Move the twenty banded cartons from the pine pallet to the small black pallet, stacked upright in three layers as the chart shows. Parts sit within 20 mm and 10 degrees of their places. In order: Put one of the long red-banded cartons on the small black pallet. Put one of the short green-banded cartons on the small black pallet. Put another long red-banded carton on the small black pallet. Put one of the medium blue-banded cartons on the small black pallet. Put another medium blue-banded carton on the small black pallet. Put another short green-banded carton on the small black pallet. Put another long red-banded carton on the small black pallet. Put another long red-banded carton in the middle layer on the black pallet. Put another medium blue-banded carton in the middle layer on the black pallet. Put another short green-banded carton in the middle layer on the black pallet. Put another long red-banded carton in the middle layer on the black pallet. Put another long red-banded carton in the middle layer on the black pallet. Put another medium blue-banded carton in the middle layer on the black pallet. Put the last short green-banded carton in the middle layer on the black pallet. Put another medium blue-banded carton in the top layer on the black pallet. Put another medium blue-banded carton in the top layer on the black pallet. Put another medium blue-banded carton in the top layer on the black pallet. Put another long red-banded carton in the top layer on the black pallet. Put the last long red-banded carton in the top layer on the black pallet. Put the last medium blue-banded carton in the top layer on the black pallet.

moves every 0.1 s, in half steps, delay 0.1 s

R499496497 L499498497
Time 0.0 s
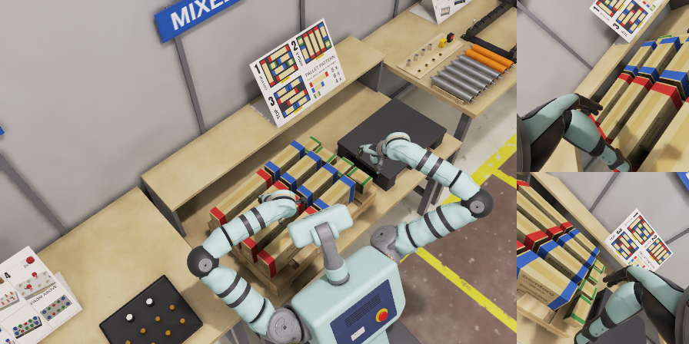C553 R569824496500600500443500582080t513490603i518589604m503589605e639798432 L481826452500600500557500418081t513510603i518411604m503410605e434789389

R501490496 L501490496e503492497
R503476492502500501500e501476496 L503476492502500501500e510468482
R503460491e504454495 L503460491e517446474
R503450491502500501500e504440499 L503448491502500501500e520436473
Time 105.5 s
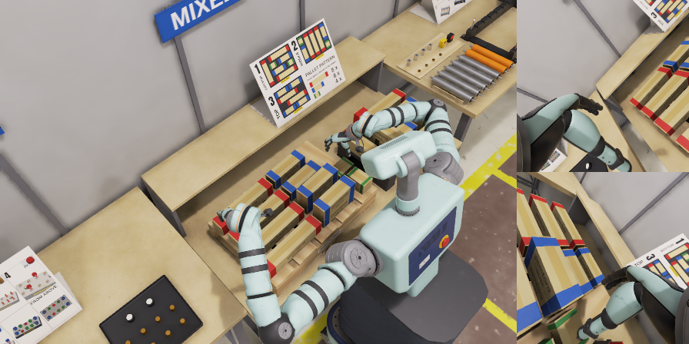C553 R543842523501600500413501549074t512496605i518582605m504583605e626813544 L455794419500600500567500426081t513510603i518411604m503410605e486783337

R438528441501534503500
R442532445500530500500
R452534452500522500500
R469532467499514502500
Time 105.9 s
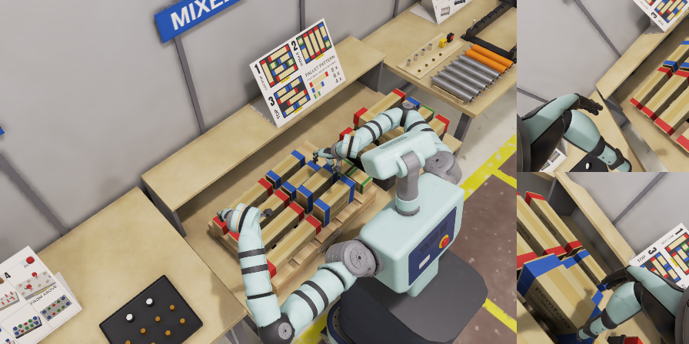C553 R529850511501600500427501568074t512496605i518582605m504583605e603814541 L455794419500600500567500426081t513510603i518411604m503410605e486783337

R486526484499508502500
R496514494
hold
R503498499
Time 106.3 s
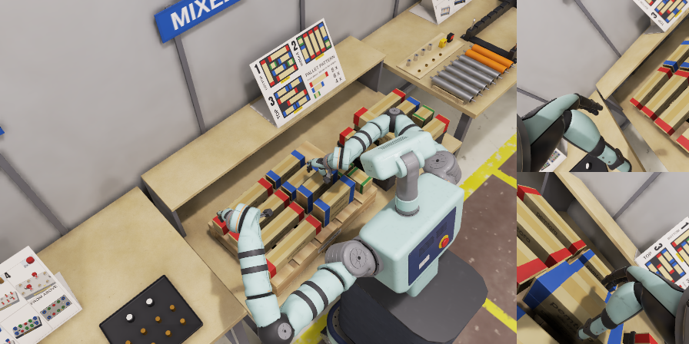C553 R525855508501600500431500572074t512496605i518582605m504583605e599816539 L455794419500600500567500426081t513510603i518411604m503410605e486783337

R503498499
hold
hold
R504498500
R505498503
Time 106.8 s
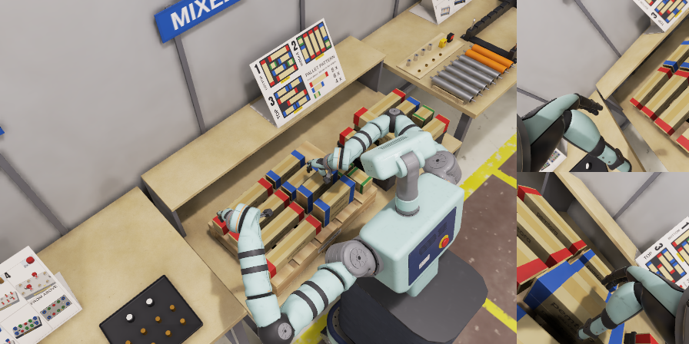C553 R525855508501600500431500572074t512496605i518582605m504583605e599817539 L455794419500600500567500426081t513510603i518411604m503410605e486783337

hold
hold
hold
R503506499
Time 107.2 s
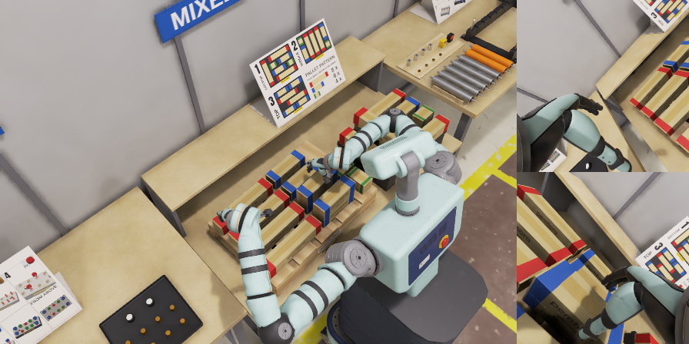C553 R526855508501600500431501572074t512496605i518582605m504583605e600817539 L455794419500600500567500426081t513510603i518411604m503410605e486783337

R503516499
R503526499501500503500
R503534499
R503530499
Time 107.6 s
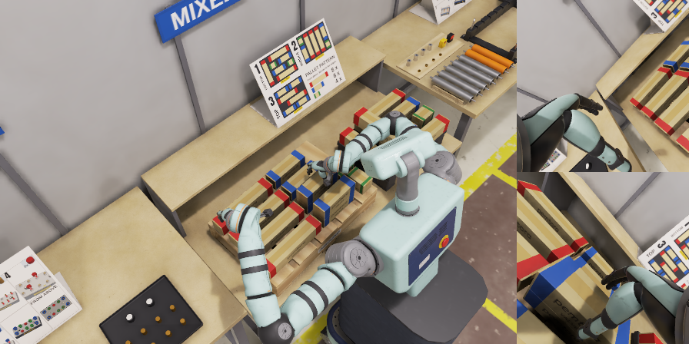C553 R525861508500600500431500572074t512496605i518582605m504583605e600821539 L455794419500600500567500426081t513510603i518411604m503410605e486783337

R503520499
R503508499
hold
hold
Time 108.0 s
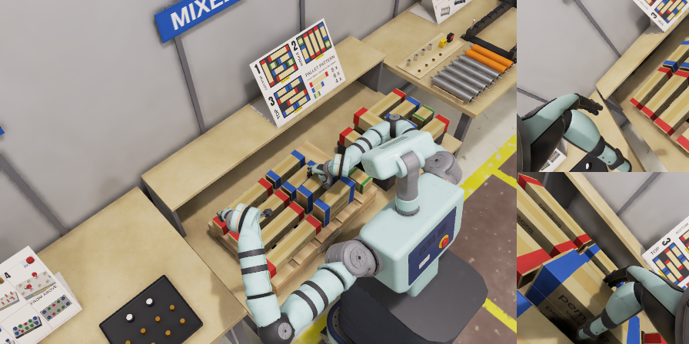C553 R525864508500600500431500572073t512496605i518581605m504582605e601824538 L455794419500600500567500426081t513510603i518411604m503410605e486783337

Rt500501500i500497500m500497500
Rt500507500i500491500m500492500
Rt500510500i500487500m500488500
Rt500510499i500488500m500488500
Rt500509499i499500500m500488500
Rt501504500i499496500m500499500
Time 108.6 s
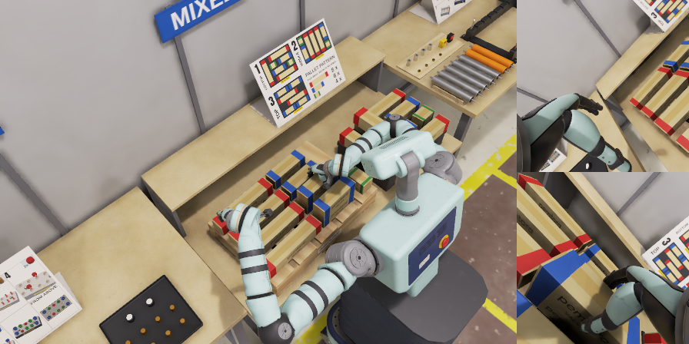C553 R525864508500600500431500572055t512504605i518571605m504572606e601824538 L455794419500600500567500426081t513510603i518411604m503410605e486783337

Rt502522499i499485499m500495499
Rt503538493i500474495m500489497
R503494499t503543489i500472494m500486496
R502482501t503543487i499470492m500483496
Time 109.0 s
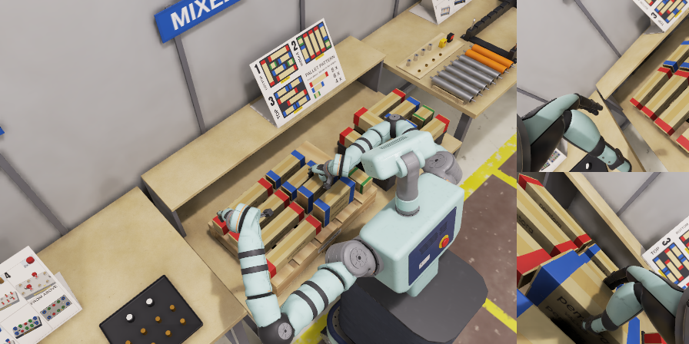C553 R526864508500600500431500572051t512507605i518570605m504571605e601823538 L455794419500600500567500426081t513510603i518411604m503410605e486783337

R504464502
R507438504500498500500
R514416512500494500500e511454514
R532416529500484500500
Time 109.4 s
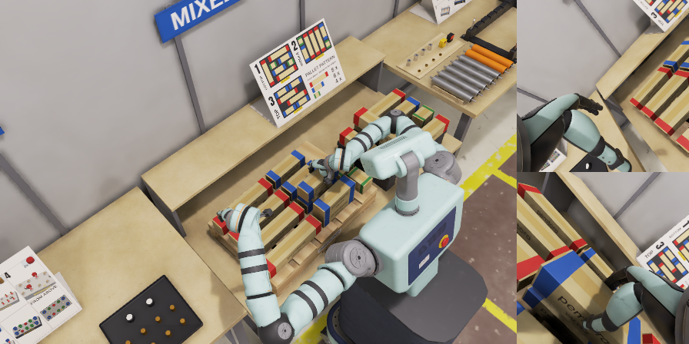C553 R528850510500600500428500569050t512507605i516570605m503570605e602816540 L454794419500600500567500426081t513510603i518411604m503410605e486783337

R548428543500474500500
R554450549500468500500
R554470549500466500500
R552480543500464500500
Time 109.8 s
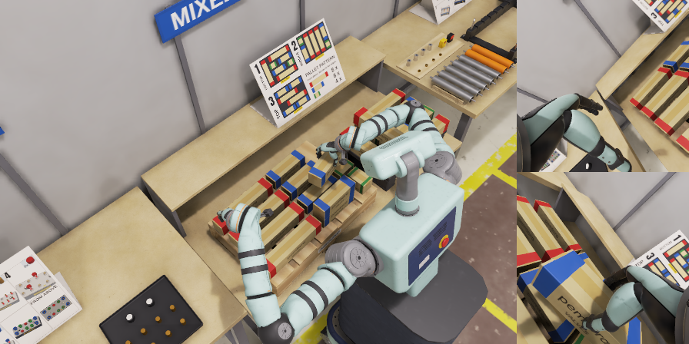C553 R538842519499600500415500552050t512507605i516570605m503570605e622812544 L455794419500600500567500426081t513510603i518411604m503410605e486784337

R549486540501464498500
R549492537501466498500
R548494535500466500500
R549494533500464500500e568504484
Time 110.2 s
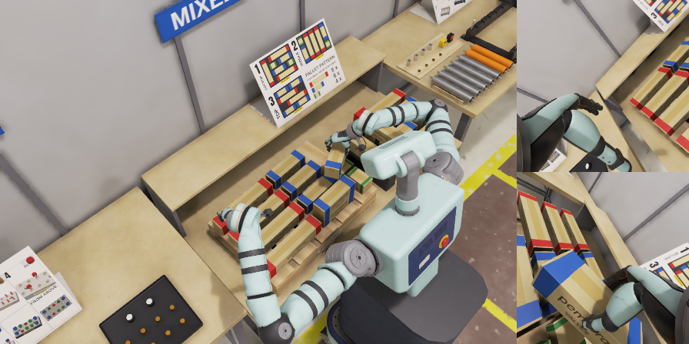C553 R550840529500600500403500524050t512507605i516570605m503570605e641812542 L455794419500600500567500426081t513510603i518411604m503410605e486784337

R549492533501464498500
R548492530501464498500
R547494527500464500500
R547494527500466500500
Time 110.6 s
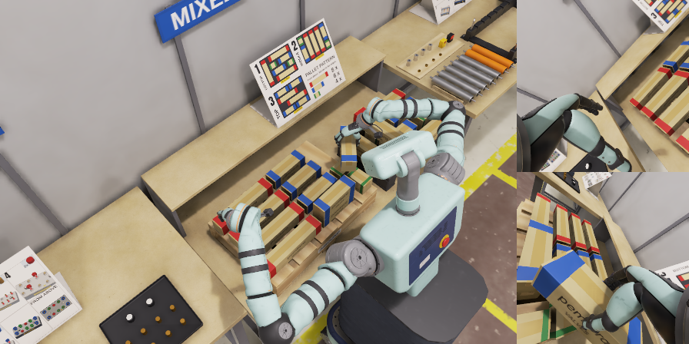C553 R559839534500600500400500500050t512507605i516570605m503570605e654811538 L455794419500600500567500426081t513510603i518411604m503410605e486783337

R549492528501466498500
R549492526501464498500
R552492526501464498500
R555492525501464498500t502543487i501471493
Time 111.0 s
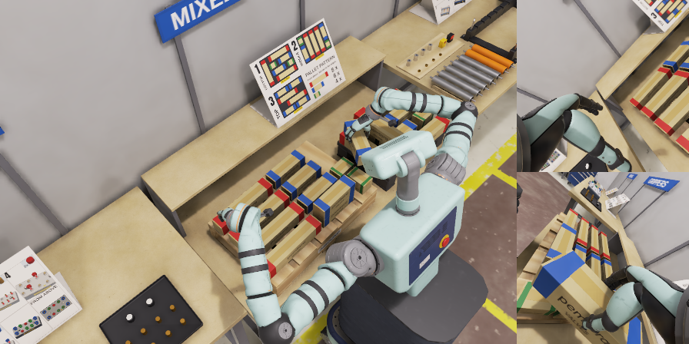C553 R571838541500600500405500470050t512507605i516570605m503570605e662809534 L455794419500600500567500426081t513510603i518411604m503410605e486783337

R557492524498464499500
R559496525499464497500
R563498526501464498500
R566502524501468498500e516502490
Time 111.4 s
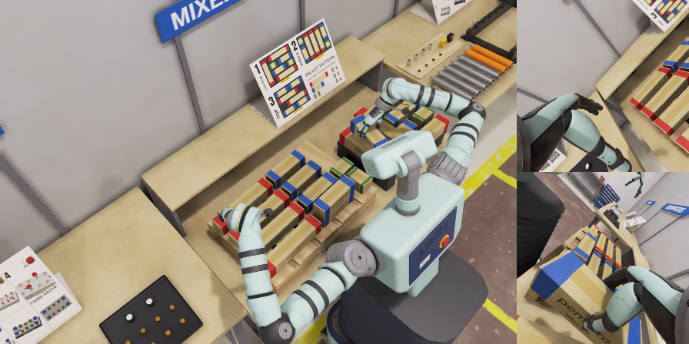C553 R583838546499600500414499448050t511507605i517569605m503570605e667807531 L455794419500600500567500426081t513510603i518411604m503410605e486783337

R564508520501472498500e513504491
R547516514499480497500e510502494
R530518508500488496500e504506497
R515512501e500508500
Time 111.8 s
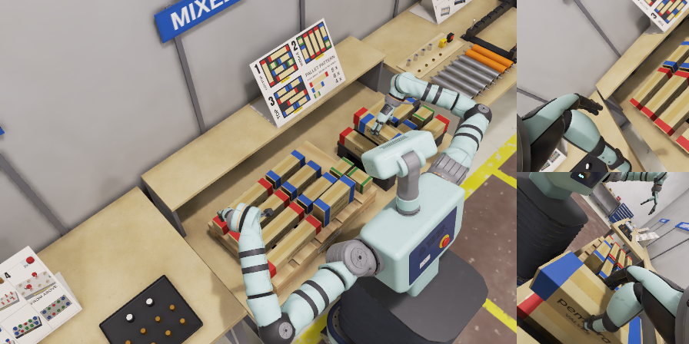C553 R593842550500600500424500435050t510507605i518569605m503570605e670808529 L455794419500600500567500426081t513510603i518411604m503410605e486783337

R505500498501498498500e500502500
Re500500500
hold
Rt505543487
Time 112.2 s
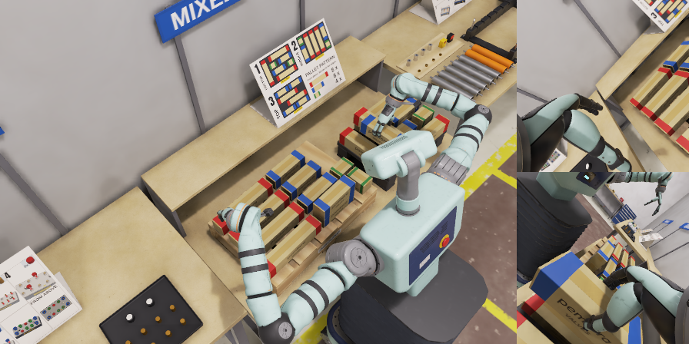C553 R593842550500600500424500435050t510507605i518569605m503570605e670808529 L455794419500600500567500426081t513510603i518411604m503410605e486783337

hold
R499496497
hold
R500496496
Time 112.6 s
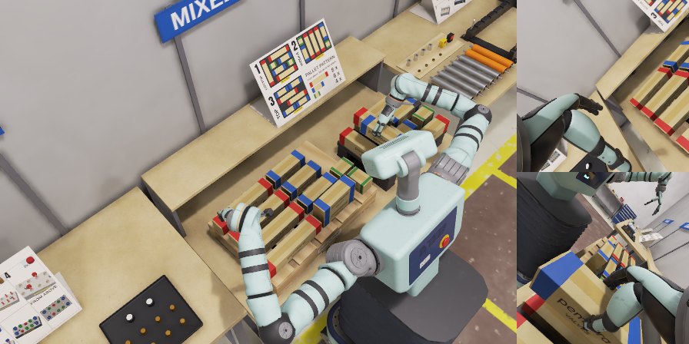C553 R593842550501600500424500435050t511507605i518569605m503570605e670808529 L455794419500600500567500426081t513510603i518411604m503410605e486783337

hold
hold
Rt506543487
R501502498500502500500
R500516500497504501500
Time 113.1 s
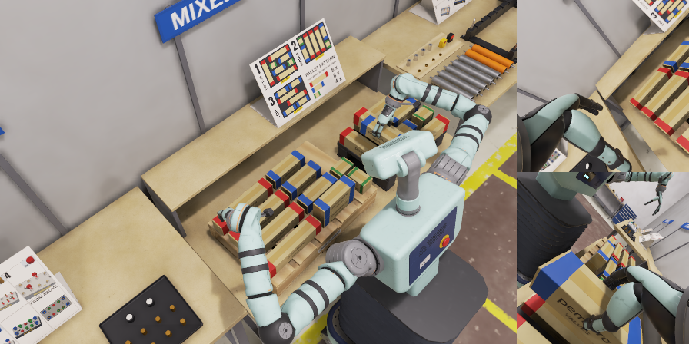C553 R593842549501600500424500435050t512507605i518569605m503570605e670809529 L455794419500600500567500426081t513510603i518411604m503410605e486783337

R500534500497504501500
R500554500
R500564500500502500500
R501564498
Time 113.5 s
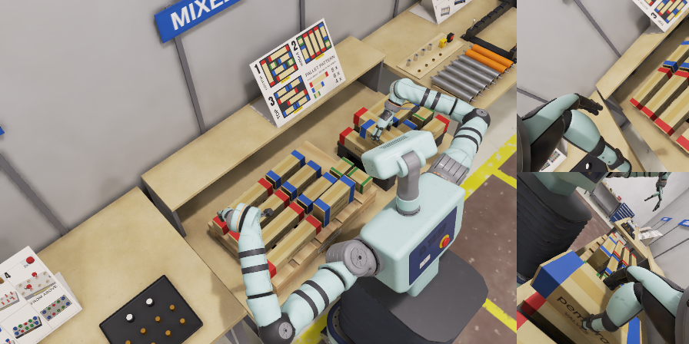C553 R593855550500600498422499437050t513507605i518569605m503570605e669817528 L455794419500600500567500426081t513510603i518411604m503410605e486783337

R502552496
R502534496
R502518496
hold
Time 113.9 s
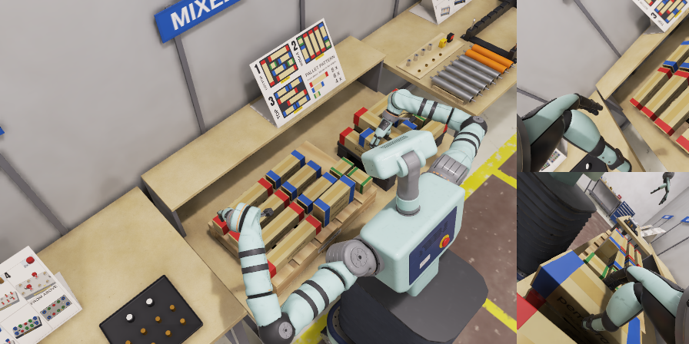C553 R593864550500600498422499437050t513507605i518570605m503570605e669822527 L455794419500600500567500426081t513510603i518411604m503410605e486783337

hold
R501498498t503533493i500478496m500488498
R500496500t501512499i500492499m500496499
R501494498t500499500i500501500m500501500
R501494498t500499500i500501500m500501500
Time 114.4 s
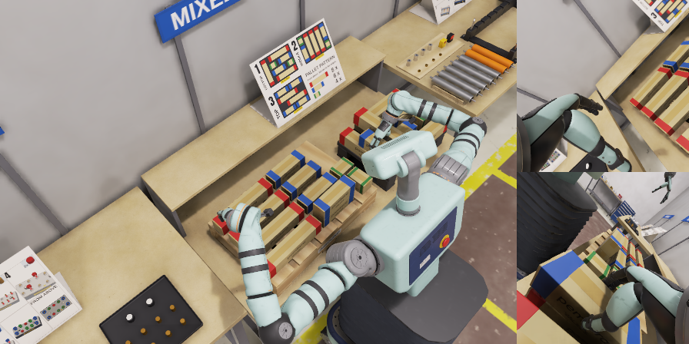C553 R593864550500600498422499437053t513505605i518570605m503571605e669822527 L455794419500600500567500426081t513510603i518411604m503410605e486783337

R501492498t500499500i500502500m500502500
R501488498t500499500i500502500m500502500
R501482498t500496499i500505500m500506500
R500474496t500492499i500509500m500509500
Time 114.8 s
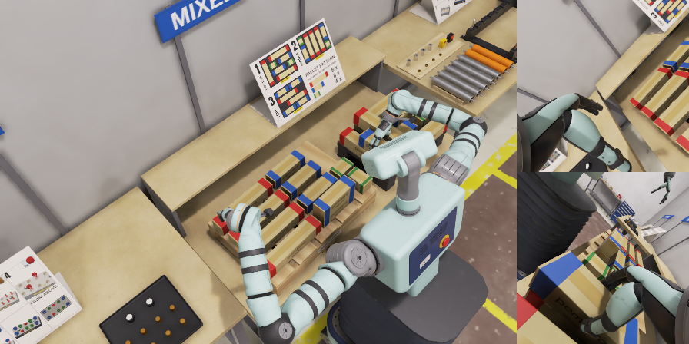C553 R593862550500600498422499437059t513502604i518574605m503574605e669821527 L455794419500600500567500426081t513510603i518411604m503410605e486783337

R492458485t500495500i500506500m500506500
R482446473t500499500i500502500m500501500
R470454456500496500500t500503501
R460470445t500503500i500499500
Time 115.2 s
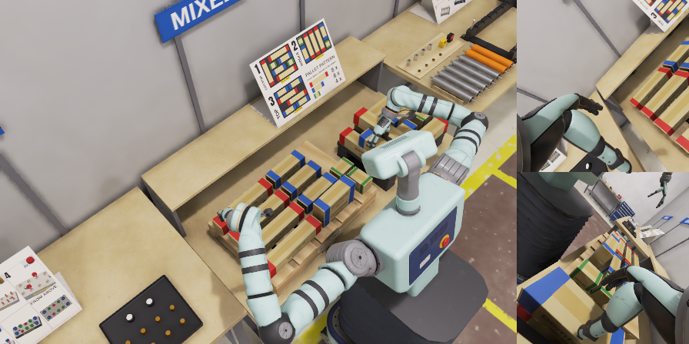C553 R588853544501600499423500436068t513498604i518579605m503579605e668816529 L455794419500600500567500426081t513510603i518411604m503410605e486783337

R458482444502496501500i500499500
R462488446502494501500t500501500
R464492447
R461496448499496502500
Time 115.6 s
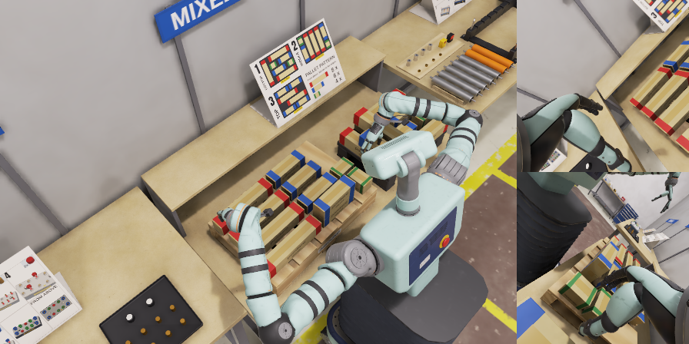C553 R579850532501600500425501434065t513500604i518578605m503578605e664817532 L455794419500600500567500426081t513510603i518411604m503410605e486783337

R459502447499496502500
R461508448501496503500
R473516460
R485520477
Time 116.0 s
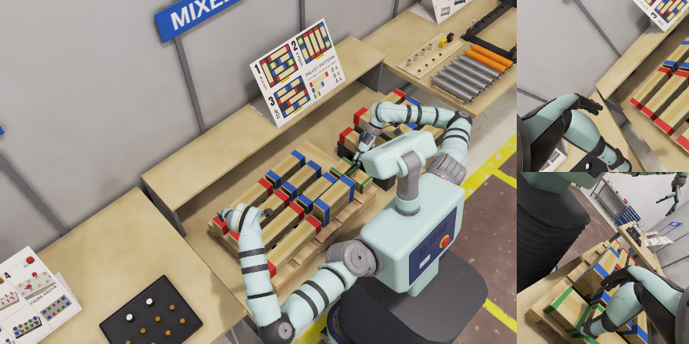C553 R570853522500600501427501432065t513500604i518578605m503578605e657822535 L455794419500600500567500426081t513510603i518411604m503410605e486783337

R495512488
hold
hold
hold
hold
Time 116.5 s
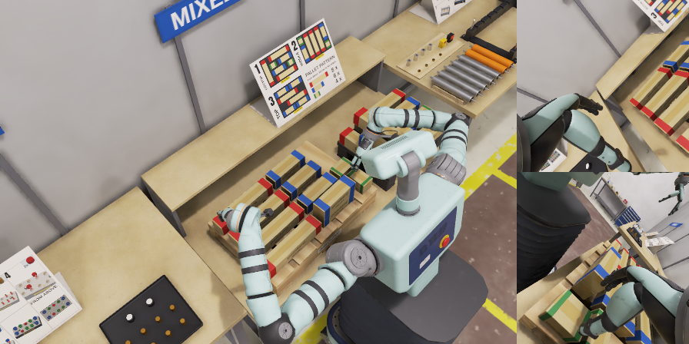C553 R569855521500600501427500432065t513500604i518578605m503578605e656823535 L455794419500600500567500426081t513510603i518411604m503410605e486783337

hold
R502498501
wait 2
R504512500498498499500t500497500i500503500m500503500
R504530500t500495500i500505500m500505500e499528493
R503550499
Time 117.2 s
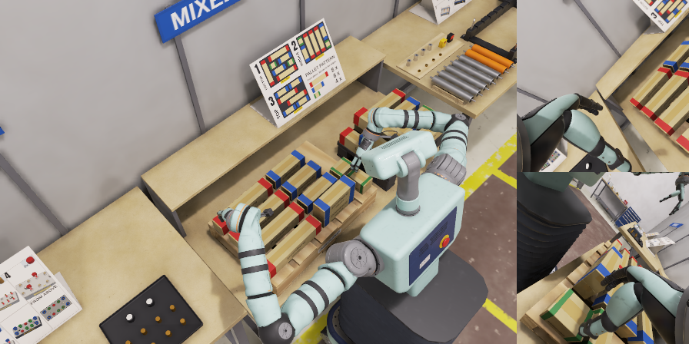C553 R570858521500600500427500431070t513498605i518581605m503581605e656826534 L455794419500600500567500426081t513510603i518411604m503410605e486783337

R501566498
R501574498
R503572499
R503554499
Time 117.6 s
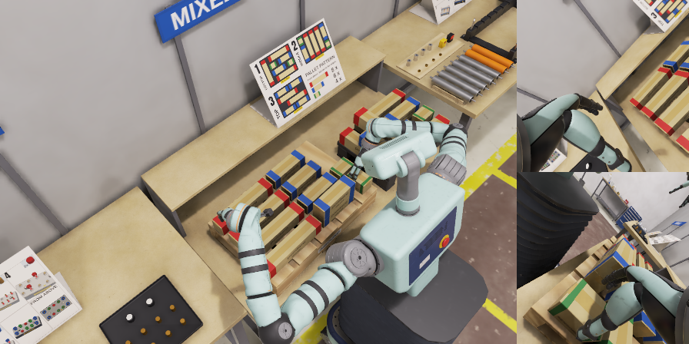C553 R570875521500600499427500431075t513495604i518583605m503583605e656836530 L455794419500600500567500426081t513510603i518411604m503410605e486783337

R501536498
R501518498
hold
hold
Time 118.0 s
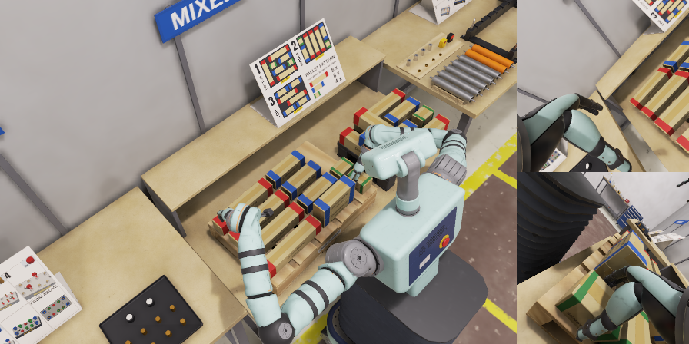C553 R570880521500600500427500431075t513495604i518583605m503583605e656839528 L455794419500600500567500426081t513510603i518411604m503410605e486783337

Rt500503500i500497500m500498500
Rt500509500i500491500m500492500
Rt500512500i500488500m500488500
Rt500511500i500488500m500488500
Rt500511500i500488500m500488500
Rt500507500i500496500m500499500
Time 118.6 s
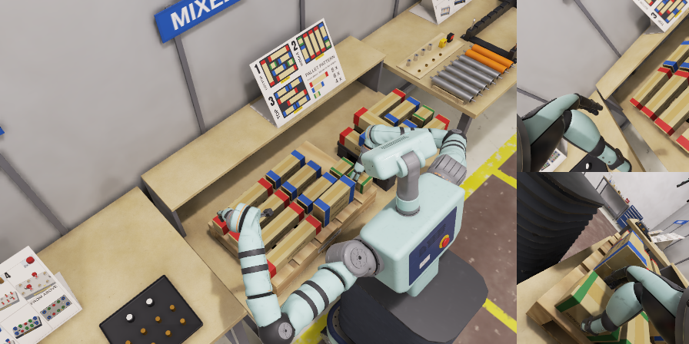C553 R570880521500600500427500431054t513505605i518572605m503572606e656839528 L455794419500600500567500426081t513510603i518411604m503410605e486783337

Rt501525497i499487499m500495499
Rt503541490i499478496m500490497
R503494499t504544487i499473495m500486497
R501482498t504544486i500470493m501484496
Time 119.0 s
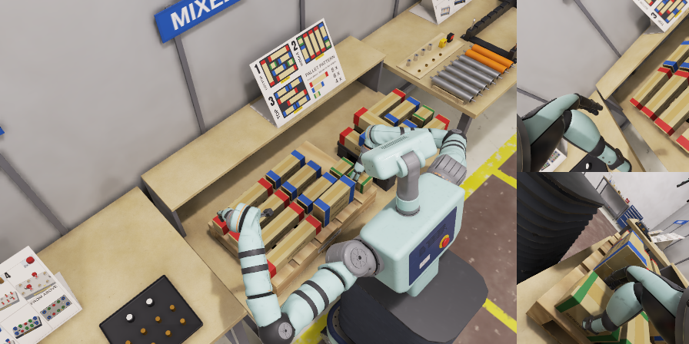C553 R570880521500600500427500431051t513508605i517571605m503572605e656839528 L455794419500600500567500426081t513510603i518411604m503410605e486783337

R501464498m501483496
R503436499e499470515
R503412499
R501398507
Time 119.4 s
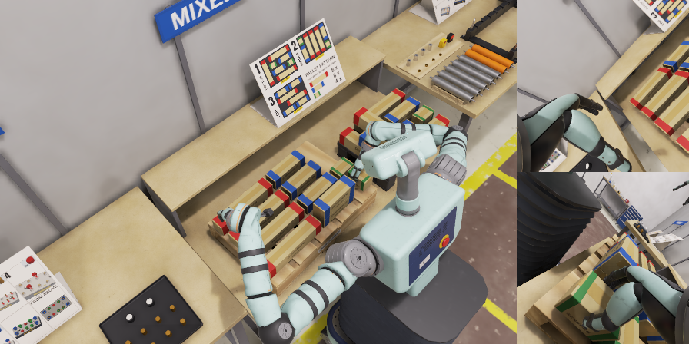C553 R570869521500600500427500431050t513508605i519571606m504572605e657832532 L455794419500600500567500426081t513510603i518411604m503410605e486783337

R500398518
R499410544
R496428572500502500500
R496446589
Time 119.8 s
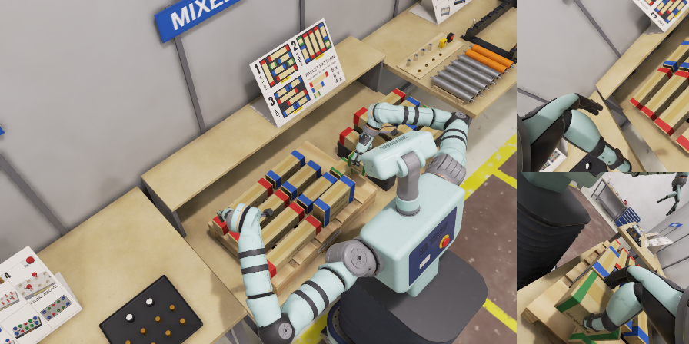C553 R569848531500600500427500432050t513508605i519571606m504572605e654819537 L455794419500600500567500426081t513510603i518411604m503410605e486783337

R496460598500504500500
R494470602
R495476602500504500500
R496478603
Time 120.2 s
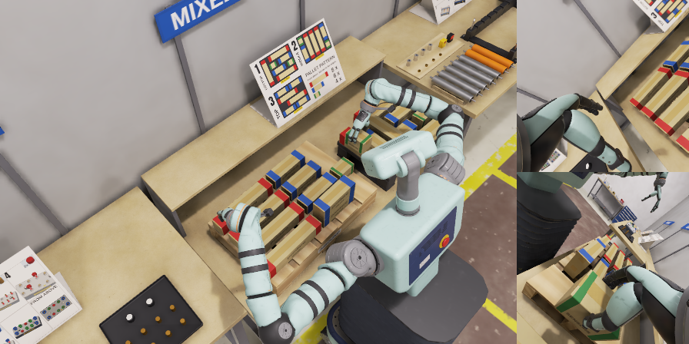C553 R569841554500600498425499434050t513508605i519571606m504572605e647815540 L455794419500600500567500426081t513510603i518411604m503410605e486783337

R496482603503504499500
R495490596t505543485
R495500582
R497512556
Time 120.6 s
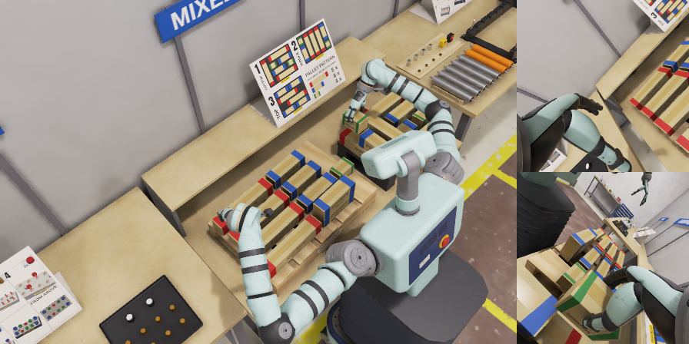C553 R568839573500600498424499435050t513508605i519571606m504572605e634812543 L455794419500600500567500426081t513510603i518411604m503410605e486783337

R498520530
R501514512
hold
hold
